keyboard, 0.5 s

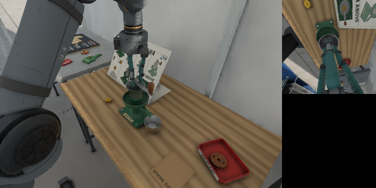R -28 366 548, 0 100 1, 38 0 93, 29. Base. Camera 573, -1 63 78, 100 1 0

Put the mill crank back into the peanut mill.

> r8 z17
